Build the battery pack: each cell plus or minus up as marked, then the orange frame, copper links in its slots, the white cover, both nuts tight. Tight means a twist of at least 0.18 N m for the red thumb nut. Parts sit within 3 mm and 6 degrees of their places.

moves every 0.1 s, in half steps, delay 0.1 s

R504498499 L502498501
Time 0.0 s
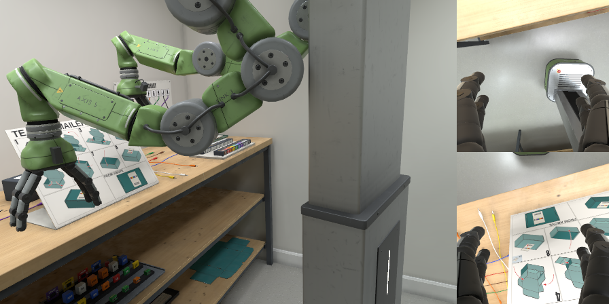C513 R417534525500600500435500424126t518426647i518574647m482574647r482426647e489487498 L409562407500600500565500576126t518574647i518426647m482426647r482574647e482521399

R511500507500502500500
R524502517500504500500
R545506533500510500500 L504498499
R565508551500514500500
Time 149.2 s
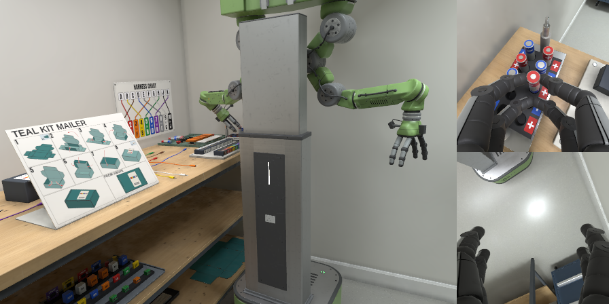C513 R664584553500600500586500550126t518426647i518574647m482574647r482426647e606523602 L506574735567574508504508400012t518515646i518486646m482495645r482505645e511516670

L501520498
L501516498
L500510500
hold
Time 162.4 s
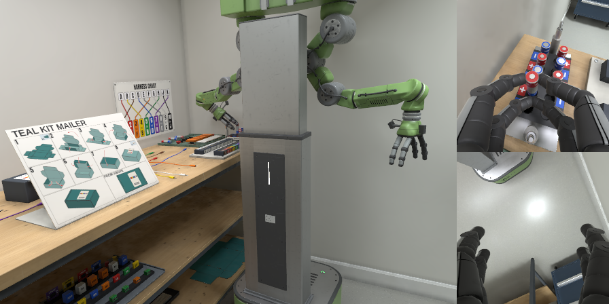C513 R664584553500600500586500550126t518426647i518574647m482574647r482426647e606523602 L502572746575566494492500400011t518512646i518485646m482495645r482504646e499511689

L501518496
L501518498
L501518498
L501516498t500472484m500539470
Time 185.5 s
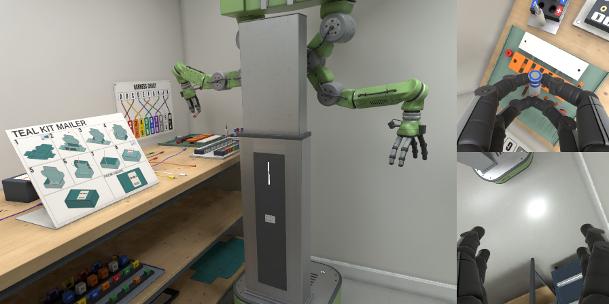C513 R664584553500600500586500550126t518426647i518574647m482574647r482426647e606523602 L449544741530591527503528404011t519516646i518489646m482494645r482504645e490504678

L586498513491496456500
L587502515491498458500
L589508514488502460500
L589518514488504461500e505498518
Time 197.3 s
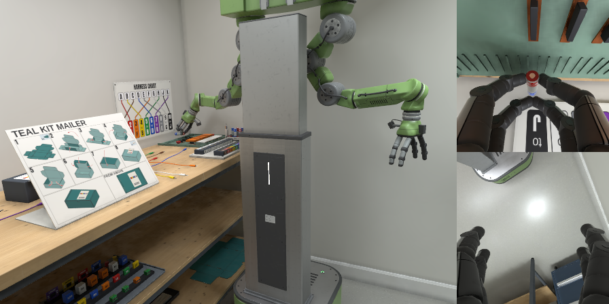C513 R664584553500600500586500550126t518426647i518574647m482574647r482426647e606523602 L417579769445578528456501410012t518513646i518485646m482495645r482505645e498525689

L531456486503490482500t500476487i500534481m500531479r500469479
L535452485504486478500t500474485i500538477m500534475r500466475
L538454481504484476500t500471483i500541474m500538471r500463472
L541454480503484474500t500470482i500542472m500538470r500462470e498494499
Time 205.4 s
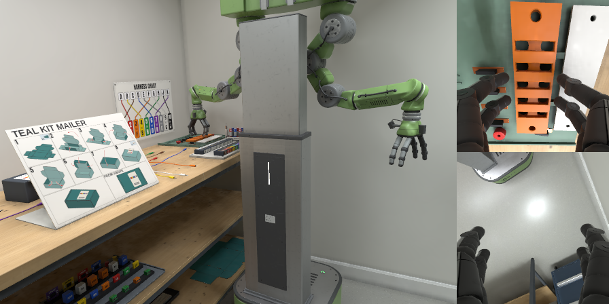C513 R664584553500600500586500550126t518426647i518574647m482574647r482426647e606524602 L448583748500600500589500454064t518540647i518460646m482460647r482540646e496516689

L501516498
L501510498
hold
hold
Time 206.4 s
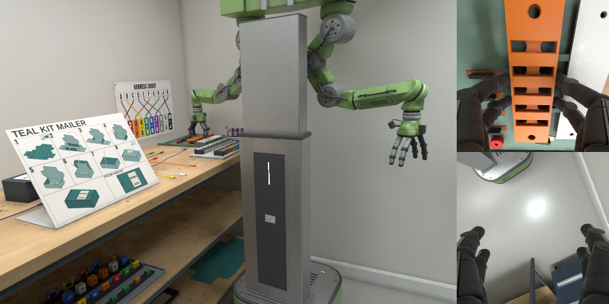C513 R664584553500600500586500550126t518426647i518574647m482574647r482426647e606524602 L448586748500600500589500454054t518535646i518464646m482465646r482535646e496517689

Lt500469490i500543484m500543484r500458484
Lt500466487i500547480m500547479r500453480
Lt500467488m500547480r500454481
L502492499i500546481m500546481r500455482
L502486499t500469489i500545482m500545482r500457482
L501480498t500470490i500544483m500544482r500457483
L501474498
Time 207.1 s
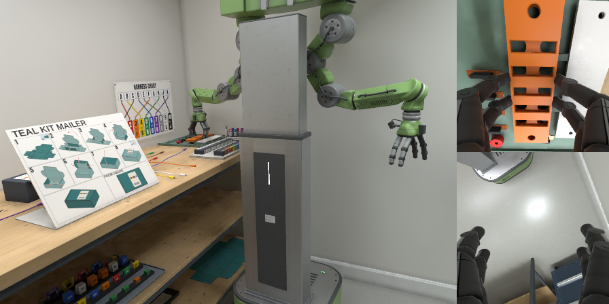C513 R664584553500600500586500550126t518426647i518574647m482574647r482426647e606524602 L448585748500600500589500454053t518534646i518465646m482465646r482534646e496517688

L501476498i500543483m500543483r500458484
L501482498
hold
hold
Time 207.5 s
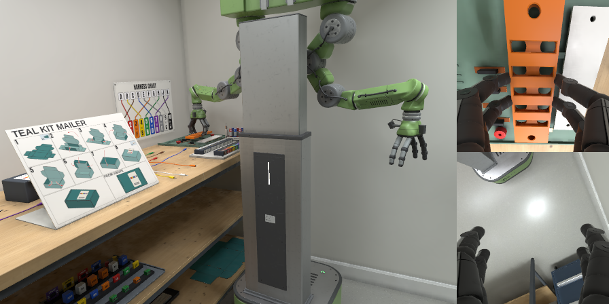C513 R664584553500600500586500550126t518426647i518574647m482574647r482426647e606524602 L448581748500600500589500454053t518534646i518465646m482465646r482534646e496516688

Lt500471490r500459484
hold
L502494499
L511484499500504500500
L519474499500510500500
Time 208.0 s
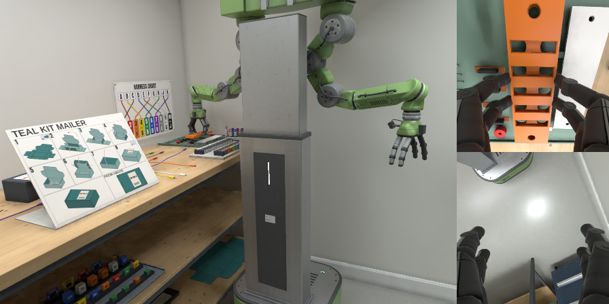C513 R664584553500600500586500550126t518426647i518574647m482574647r482426647e606524602 L448579748500600500589500453053t518534646i518465646m482465646r482534646e497515688

L529460500500518500500
L537450500500524500500
L546444500500528500500
L554444500500532500500
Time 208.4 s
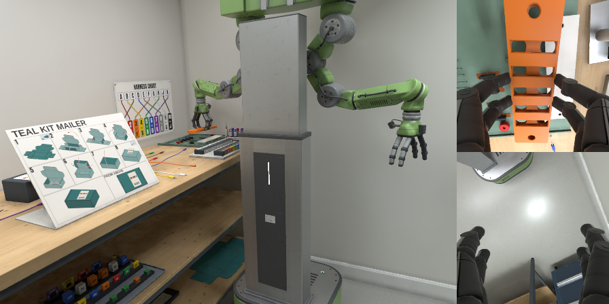C513 R664584553500600500586500550126t518426647i518574647m482574647r482426647e606524602 L456570749500600500580501439053t518534646i518465646m482465646r482534646e501514686

L566446501500540500500
L578448502499548498500
L588456503499554498500
L595464503500558500500
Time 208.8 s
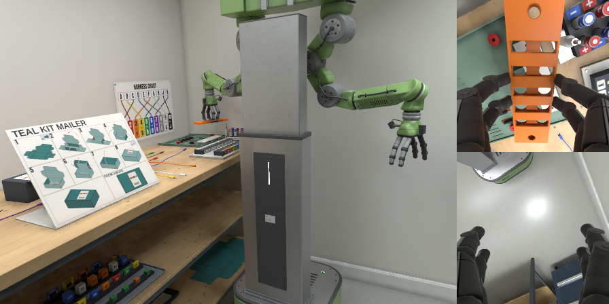C513 R664584553500600500586500550126t518426647i518574647m482574647r482426647e606524602 L469560749500600501559501419053t518534646i518465646m482465646r482534646e506513684

L597470501498560499500
L596474503499560498500
Re500498500 L596480503499558498500e531504492
L596488503499558498500e532500490
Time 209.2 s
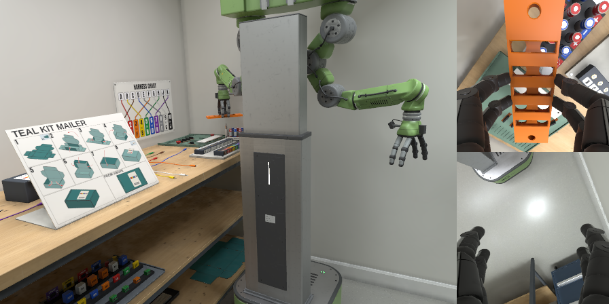C513 R664584553500600500586500550126t518426647i518574647m482574647r482426647e606524602 L490554750500600500519501402053t518534646i518465646m482465646r482534646e515512681

L592504504501556498500e528500487
L584518502501552498500e526510486
L570530500498544499500
L554532500500534500500
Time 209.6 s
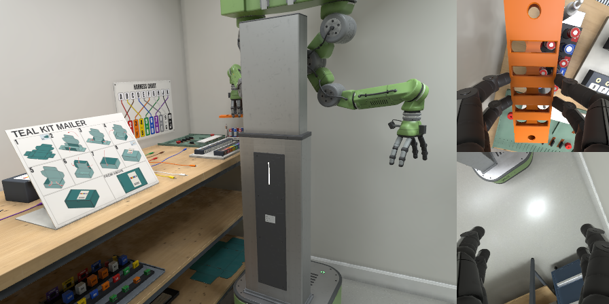C513 R664584553500600500586500550126t518426647i518574647m482574647r482426647e606524602 L509556751500600500478500402053t518534646i518465646m482465646r482534646e521513678

L537528502501522498500
L523520500501514498500
L511508499501508498500
hold
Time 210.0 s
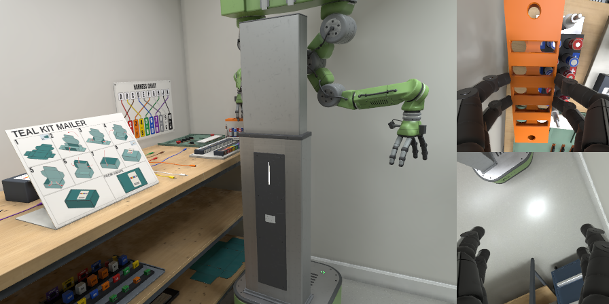C513 R664584553500600500586500550126t518426647i518574647m482574647r482426647e606524602 L516562752500600500463500407053t518534646i518465646m482465646r482534646e524517677

hold
hold
L495500488
L492500477
L485500463
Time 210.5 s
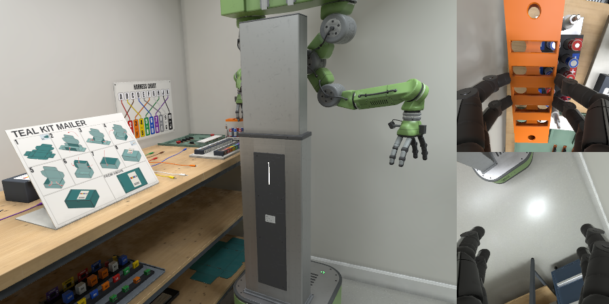C513 R664584553500600500586500550126t518426647i518574647m482574647r482426647e606524602 L516562750501600500463500407053t518534646i518465646m482465646r482534646e524518675

L480500451
L480502451
L484504458499500502500
L490510475
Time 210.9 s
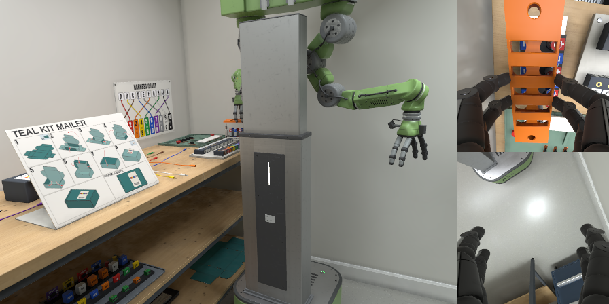C513 R664584553500600500586500550126t518426647i518574647m482574647r482426647e606524602 L512563741501600501463501407053t518534646i518465646m482465646r482534646e524519666

L496516491
L499520498
L500520500
L500520500
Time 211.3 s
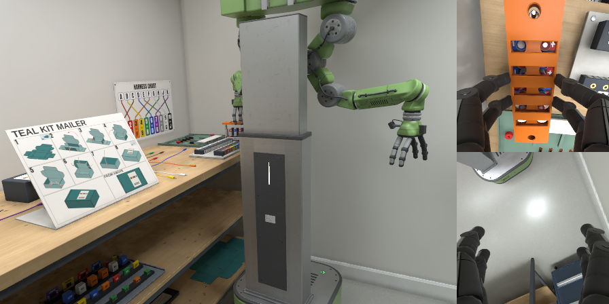C513 R664584553500600500586500550126t518426647i518574647m482574647r482426647e606524602 L511566739500600500463500407053t518534646i518465646m482465646r482534646e524520665

L500518500
L499518498
L499518498
L501514498
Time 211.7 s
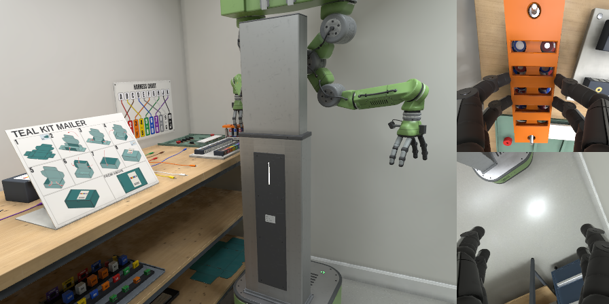C513 R664584553500600500586500550126t518426647i518574647m482574647r482426647e606524602 L511570739500600500463500407053t518534646i518465646m482465646r482534646e524522664

L500508500
hold
L499500498
hold
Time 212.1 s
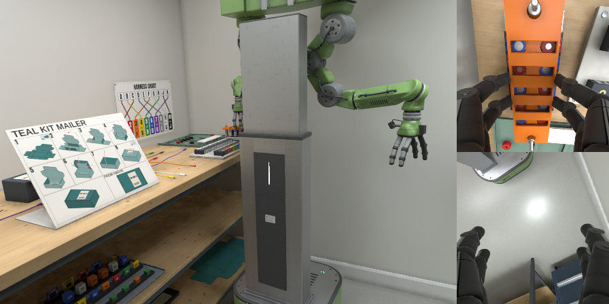C513 R664584553500600500586500550126t518426647i518574647m482574647r482426647e606524602 L511573739500600500463500407053t518534646i518465646m482465646r482534646e524523664

Le501506504
hold
hold
Lt500477494i500534490m500534489r500467490
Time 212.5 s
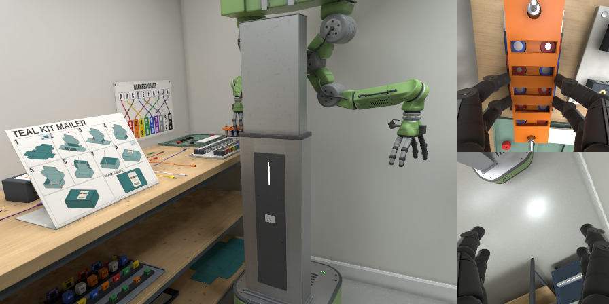C513 R664584553500600500586500550126t518426647i518574647m482574647r482426647e606524602 L511573739500600500463500407057t518536646i518463646m482463646r482536646e524524664

Lt500492499i500512498m500512498r500488498
Lt500501500i500499500m500499500r500501500
Lt500501500i500499500m500499500r500501500
Lt500502500i500499500m500499500r500501500
Lt500502500i500499500m500499500r500501500
Lt500505500i500495500m500495500r500505500
Lt500505500i500494500m500495500r500506500
Li500496500m500497500r500505500
Li500499500r500502500
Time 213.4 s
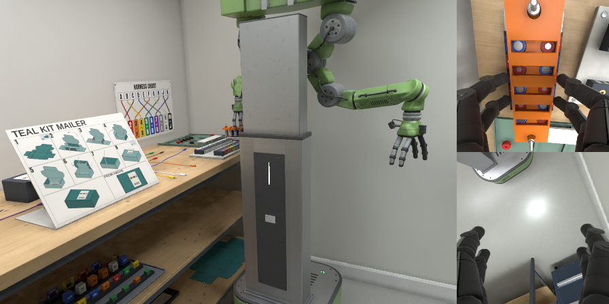C513 R664584553500600500586500550126t518426647i518574647m482574647r482426647e606524602 L511573739500600500463500407067t518541646i518458646m482458646r482541646e524524664

Lt500497500i500503500m500503500r500497500
L498492499500502500500t500495500i500509500m500509500r500491500
L495480503502506501500t500492500i500512500m500512500r500488500
L489468509503514503500t500489500i500512500m500512500r500488500
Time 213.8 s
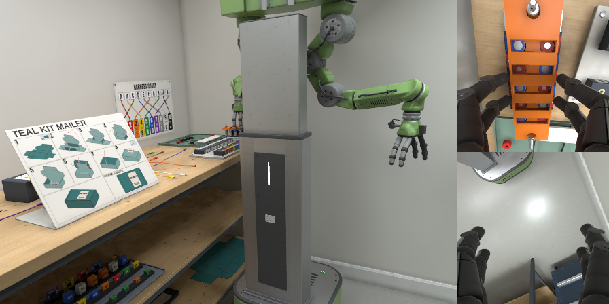C513 R664584553500600500586500550126t518426647i518574647m482574647r482426647e606524602 L511571739500600500462500408060t518538646i518462646m482463647r482537646e524524664

L481462516505522505500t500488500i500512500m500512500r500501500
L476464520507528506500t500488500i500512500m500512500
L471468523508532508500t500488500i500512500m500512500
L470474525508534508500t500498499i500504499m500504499r500494499
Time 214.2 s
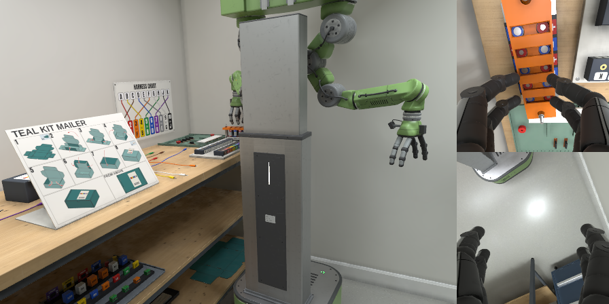C513 R664584553500600500586500550126t518426647i518574647m482574647r482426647e606524602 L507564743496600505446502416032t518524646i518476647m482477647r482535646e523522667

L471480523508534508500t500488496i500517494m500517494r500474495
L471482523508534508500t500496500i500503500m500503500r500496500
L471484523508534508500t500498501i500502501r500497501
L470484525510534509500t500501502r500500502
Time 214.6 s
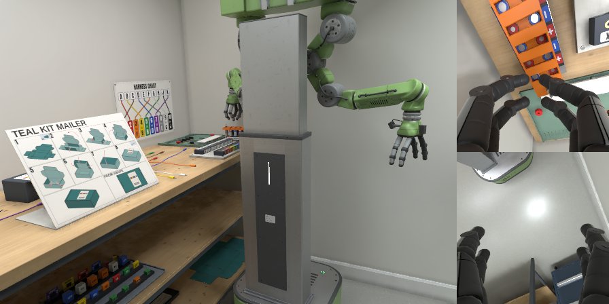C513 R664584553500600500586500550126t518426647i518574647m482574647r482426647e606524602 L499559749492599513424503435014t518516646i518485645m482486645r482525646e522524671

L471488523510534509500t500500501r500493501
L471492521508534508500t500495498i500507498m500508497r500492498
L474498520506530508500t500483493i500524489m500525489r500478491
L479502515507522506500t500501501i500499501m500499501r500497501
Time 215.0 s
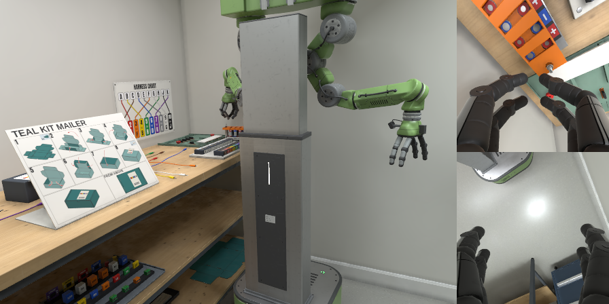C513 R664584553500600500586500550126t518426647i518574647m482574647r482426647e606524602 L493558755491597521410501456003t518511644i518492644m482492643r482515644e520525673

L487504509505516505500
L495502505t500508503m500487505r500506504
hold
L499498498
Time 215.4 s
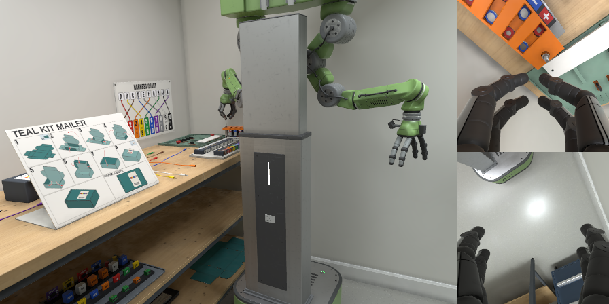C513 R664584553500600500586500550126t518426647i518574647m482574647r482426647e606524602 L491558756490597524407500463015t518516647i518485647m482485647r482516647e519526673

hold
hold
hold
B501500503
B503499513
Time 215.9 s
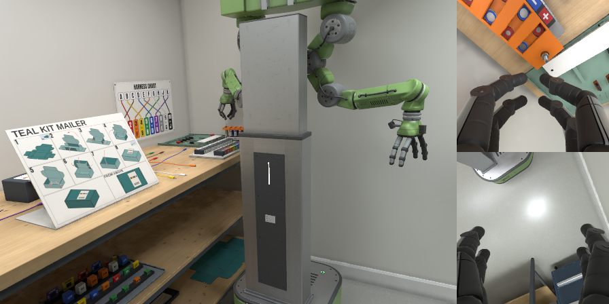C513 R664584553500600500586500551126t518426647i518574647m482574647r482426647e606524602 L491558756490597524407500462015t518516647i518485647m482484647r482516647e519526673

B507498528
L502500501 B511498543
B514498554
B516497563
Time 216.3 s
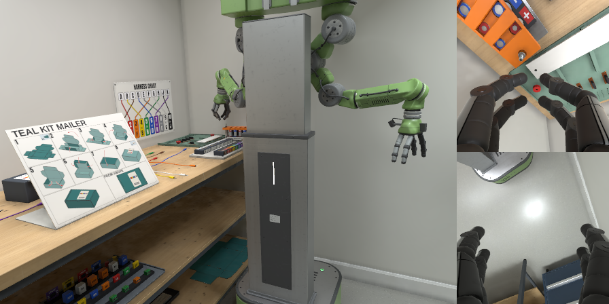C513 R671584565500600500581500559126t518426647i518574647m482574647r482426647e608524608 L479558751488597523411500454016t518516647i518485647m482484647r482516647e516526672

B518497569
B518497572
B518497572
B517497568
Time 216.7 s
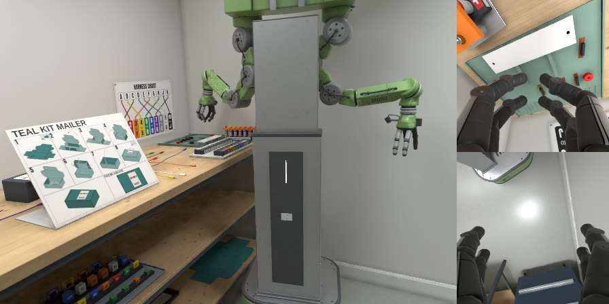C513 R683584597500600500567500574126t518426647i518574647m482574647r482426647e612524624 L456558738483597520423500436016t518516647i518485647m482484647r482516647e509526668

B515497561
B513497551
B510498540
B507499526
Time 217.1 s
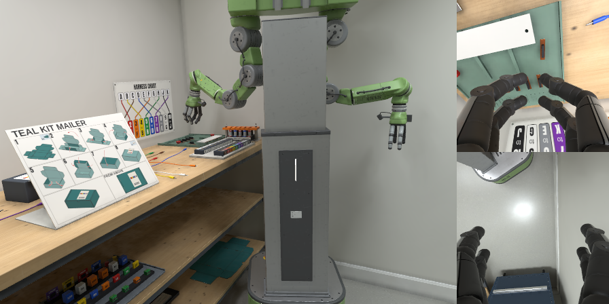C513 R687584624500600500553500585126t518426647i518574647m482574647r482426647e612524639 L439559724480597517435500424016t518516647i518485647m482484647r482516647e503526663

B503499511
hold
hold
hold
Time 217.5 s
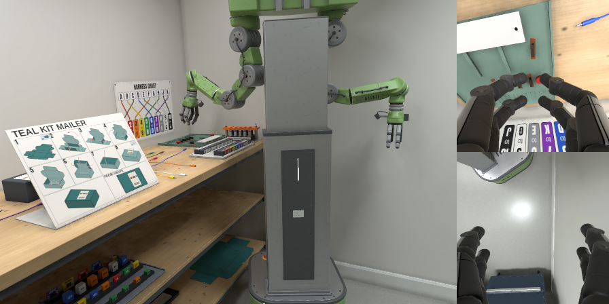C513 R687584629500600500550500586126t518426647i518574647m482574647r482426647e612524643 L436558721480597516438500422016t518516647i518485647m482484647r482516647e502526662

hold
hold
L500516500
L502534499
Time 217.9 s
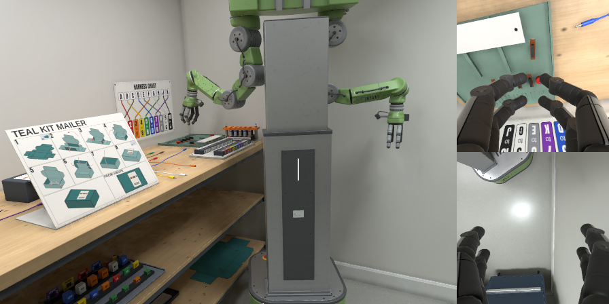C513 R687584629500600500550500586126t518426647i518574647m482574647r482426647e612524643 L437559721480597516438500422016t518516647i518485647m482484647r482516647e502526662

L505556495
L505570495
L503562495
L503542497
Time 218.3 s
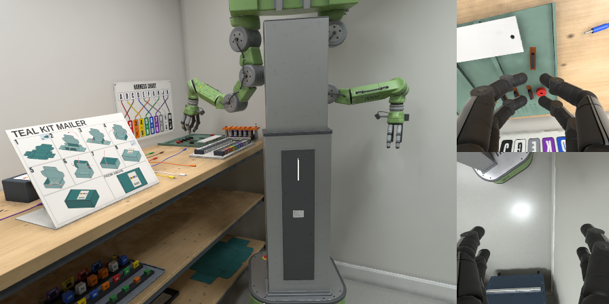C513 R687584629500600500550500586126t518426647i518574647m482574647r482426647e612524643 L437573720480597516438500422016t518516647i518485647m482484647r482516647e505531659

L503522497
hold
hold
hold
L500508500
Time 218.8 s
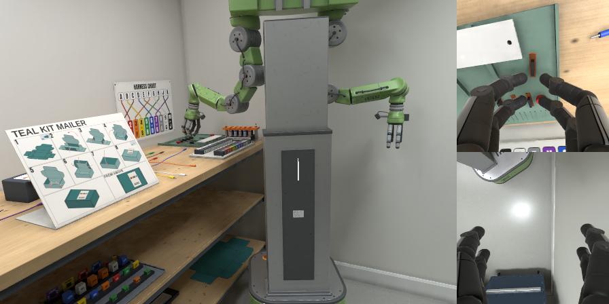C513 R687584629500600500550500586126t518426647i518574647m482574647r482426647e612524643 L438576720480597516438500422016t518516647i518485647m482484647r482516647e506532659

L500518500500498500500
L500528500500496500500
L500534500500494500500
L500532500
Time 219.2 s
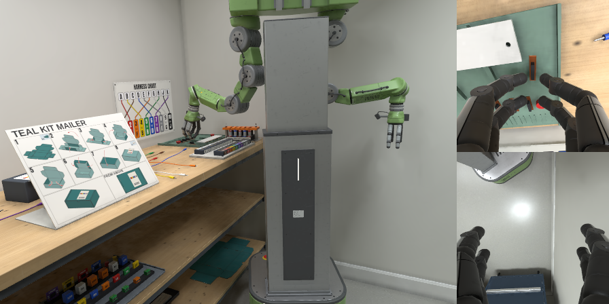C513 R687584629500600500550500586126t518426647i518574647m482574647r482426647e612524643 L438580720480597515439500421016t518516647i518485647m482484647r482516647e506532659

L500524500
L501516498
L501510498
hold
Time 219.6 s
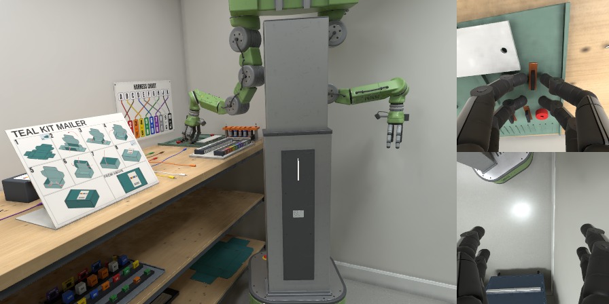C513 R687584629500600500550500586126t518426647i518574647m482574647r482426647e612524643 L437585720479597515440500420016t518516647i518485647m482484647r482516647e506534658

hold
Lt500497500i500503500m500503500r500497500
Lt500495500i500505500m500505500r500494500
Lt500495500i500505500m500505500
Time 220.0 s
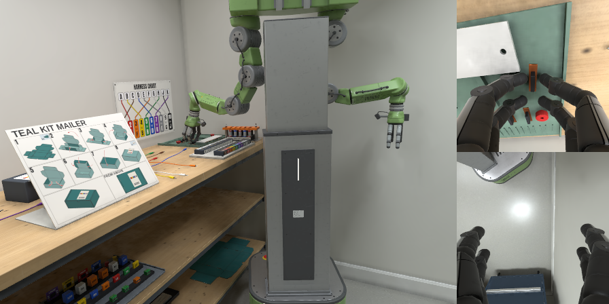C513 R687584629500600500550500586126t518426647i518574647m482574647r482426647e612524643 L437586720479597515440500420011t518514647i518487647m482486647r482514647e506534658

Lt500495500i500505500m500505500r500494500
Lt500495500i500505500m500505500r500494500
Lt500495500i500505500m500506500r500494500
Lt500499499i500502499m500503499r500497499
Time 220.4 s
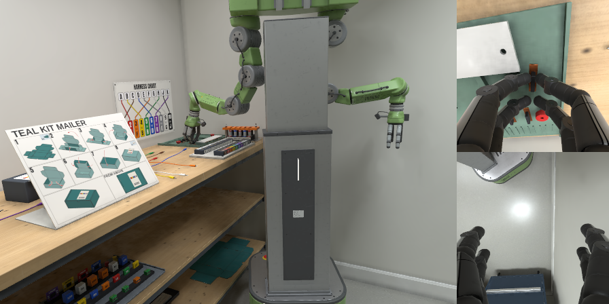C513 R687584629500600500550500586126t518426647i518574647m482574647r482426647e612524643 L437586720479597515440500420003t518509647i518490648m482492647r482507647e506534658

Lt500496497i500507496m500505497r500494497
Lt500492495i500513493m500510494r500489494
Lt500489495i500516492m500514493r500486492
Lm500513494
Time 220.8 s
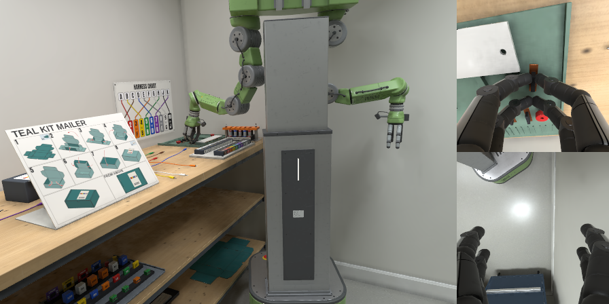C513 R687584629500600500550500586126t518426647i518574647m482574647r482426647e612524643 L437586720479597515440500420001t518509646i518492646m482494645r482505646e506534658

L500494500i500515494r500487494
L500488500r500488494
L501480498
L501476498
L501478498
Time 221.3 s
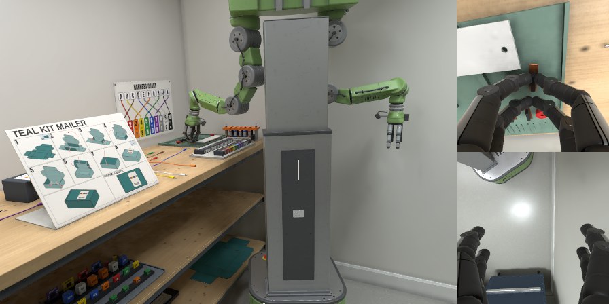C513 R687584629500600500550500586126t518426647i518574647m482574647r482426647e612524643 L437584720479597515440500420001t518509646i518492647m482494645r482505645e506533658

L500486500
L500492500
hold
hold
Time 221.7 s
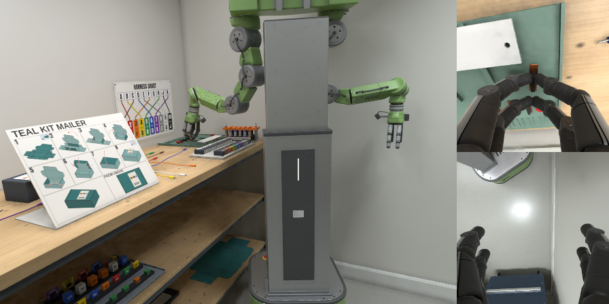C513 R687584629500600500550500586126t518426647i518574647m482574647r482426647e612524643 L437581720479597515440500420001t518509646i518492647m482494645r482505645e506533659

L511490505501504498500
L526478511501512498500
L544464520502520501500
L558452530502528501500
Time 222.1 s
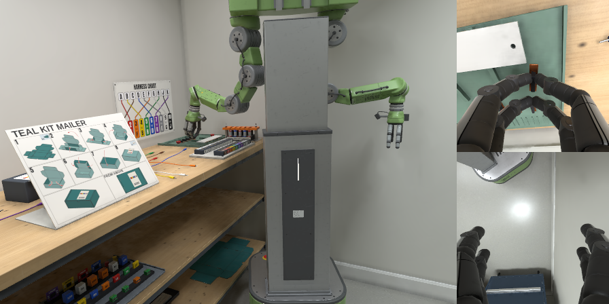C513 R687584629500600500550500586126t518426647i518574647m482574647r482426647e612524643 L441578722481597517436500423001t518509646i518492647m482494645r482505645e507532658

L570452533500534500500
L575458531500536500500
L577466529501538498500
L578470527501538498500
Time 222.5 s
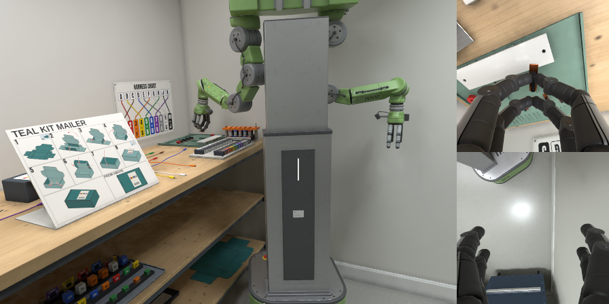C513 R688584629500600500550500586126t518426647i518574647m482574647r482426647e612524643 L454569728484596521421500439001t518509646i518492647m482494645r482505645e510531658

L579474523502536499500
L582478520502536499500
L583480516501538498500
L583480514501538498500e513500491
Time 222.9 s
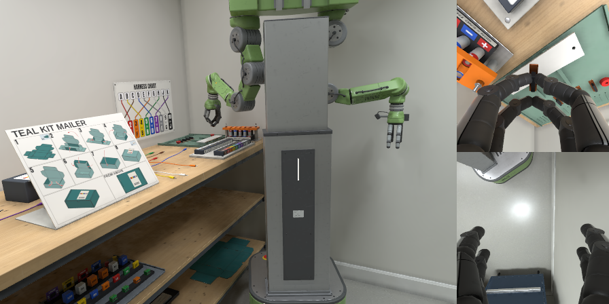C513 R687584629500600500550500586126t518426647i518574647m482574647r482426647e612524643 L472563734490596525407501463001t518509646i518492647m482494645r482505645e514530656

L586482511501536498500e511502489
L587482507501536498500e511498489
L588484503501536498500e509498488
L589488501502538499500
